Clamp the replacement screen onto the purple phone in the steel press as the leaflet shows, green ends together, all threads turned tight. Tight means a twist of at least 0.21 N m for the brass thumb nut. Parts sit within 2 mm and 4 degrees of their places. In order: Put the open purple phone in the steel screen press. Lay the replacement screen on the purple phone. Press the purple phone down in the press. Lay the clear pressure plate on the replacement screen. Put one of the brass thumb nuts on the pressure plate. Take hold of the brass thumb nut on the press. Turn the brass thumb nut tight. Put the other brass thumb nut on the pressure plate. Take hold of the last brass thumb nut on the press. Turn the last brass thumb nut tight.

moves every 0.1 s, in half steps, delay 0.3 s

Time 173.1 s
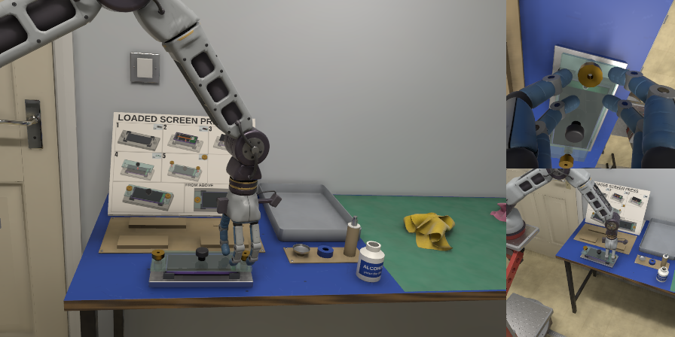C518 R499618466500600500539500408040t518472647i518528647m482524646r482476646e442484443

R500474500t500494500i500506500m500507500r500493500
R500454500504504493500t500491500i500509500m500510500r500490500
R497438500516510479500t500489500i500511500m500512500r500488500
R496430498525516465500t500490500i500511500m500511500r500489500
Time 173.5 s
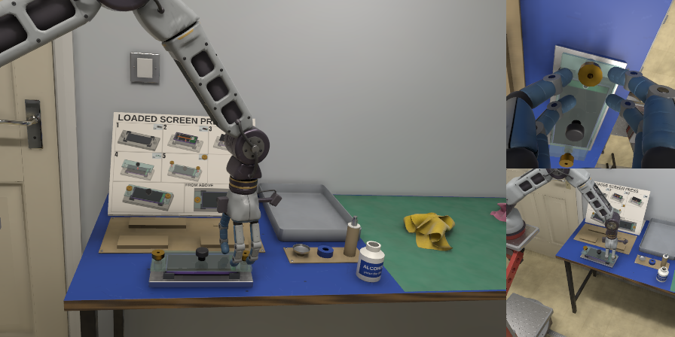C518 R499616466500600500539500408043t518470647i518529646m482529646r482471647e441483443

R494434497526518455500t500493500
R494444497524520450500
R494448497515522447500
R496450498511522445500
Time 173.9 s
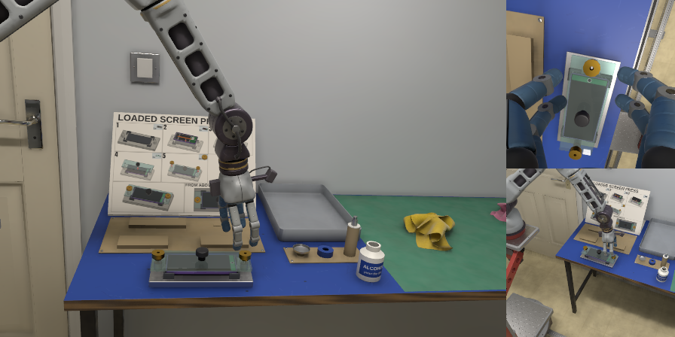C518 R499602467523596514530506405067t518458647i518541647m482541646r482459647e430468437

R496452501505518445500
R496456501498516449500
R497466500495514460500
R499478499495508474500
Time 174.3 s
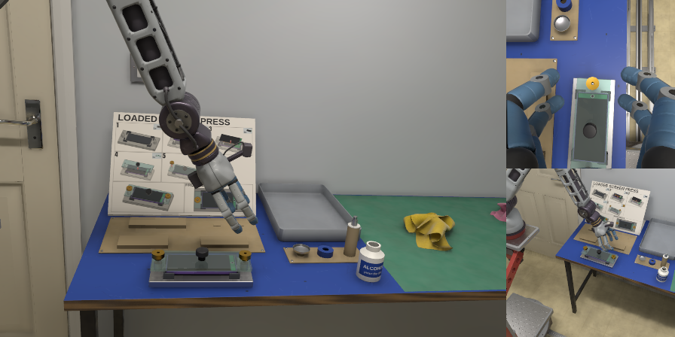C518 R499591466560578516518506402070t518457647i518543646m482542646r482457647e420459437

R501490499496504487500
hold
hold
hold
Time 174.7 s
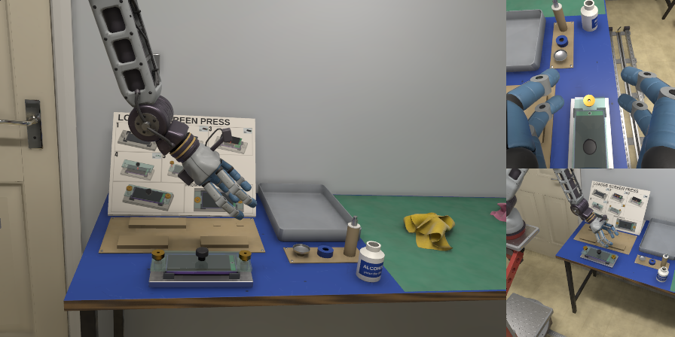C518 R499585466576565509512500401070t518457647i518543646m482542646r482457647e417459441

hold
hold
hold
hold
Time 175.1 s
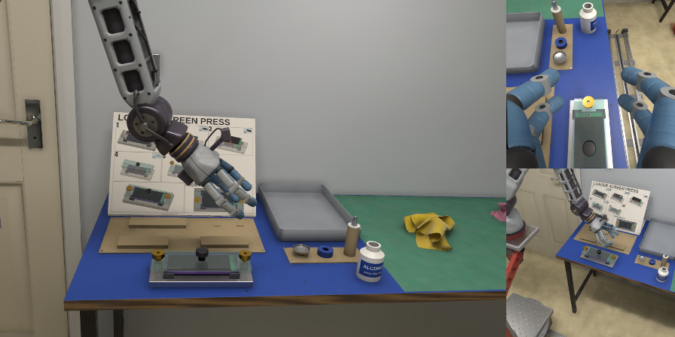C518 R499586466576565509512500401070t518457647i518543646m482542646r482457647e417459442

hold
hold
hold
hold
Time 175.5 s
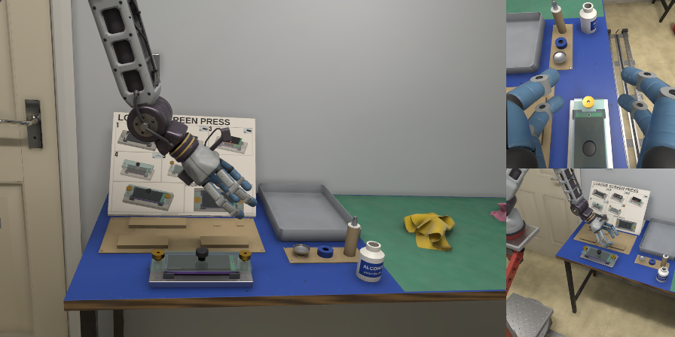C518 R499586466576565509512500401070t518457647i518543646m482542646r482457647e417459442

done
